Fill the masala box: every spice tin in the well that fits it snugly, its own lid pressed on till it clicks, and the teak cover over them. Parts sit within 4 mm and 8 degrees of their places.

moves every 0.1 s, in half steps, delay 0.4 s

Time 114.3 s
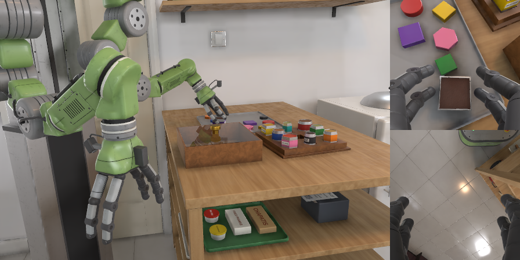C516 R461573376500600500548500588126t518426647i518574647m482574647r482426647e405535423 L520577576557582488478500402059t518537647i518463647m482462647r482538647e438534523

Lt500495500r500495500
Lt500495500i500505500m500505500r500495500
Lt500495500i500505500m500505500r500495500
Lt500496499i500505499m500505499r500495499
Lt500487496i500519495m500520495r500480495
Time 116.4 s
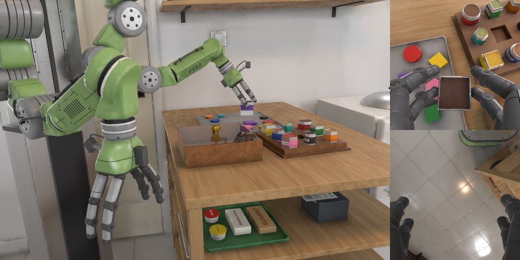C516 R461573376500600500548500588126t518426647i518574647m482574647r482426647e405535423 L550558561557582495492500400043t518529646i518470647m482468647r482531647e448527529

L563500413499482497500r500494499
L555504409499480497500m500506499
L555508414501480498500
L555514424500484500500
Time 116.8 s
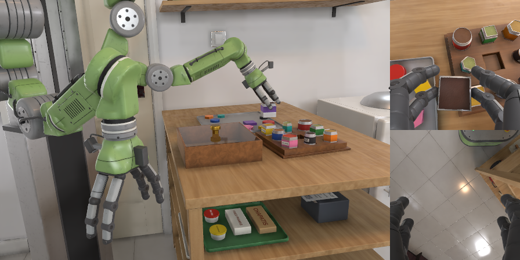C516 R461573376500600500548500588126t518426647i518574647m482574647r482426647e405535423 L569558548557582503504500400044t518530646i518470647m482469647r482531647e459526529

L547514445500488500500r500493499
L535512466499492497500m500507499
L516506486
hold
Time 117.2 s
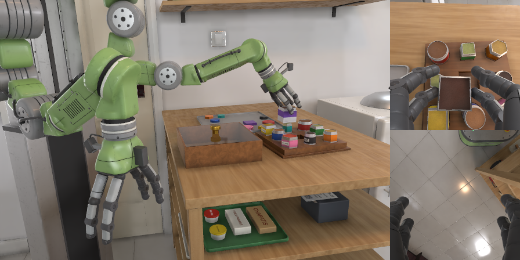C516 R461573376500600500548500588126t518426647i518574647m482574647r482426647e405535423 L582559529556582511518500402044t518530646i518470647m482469647r482531647e469524523

L497498501500500500500r500493499
hold
L498498499r500492499
L498500499e500490500
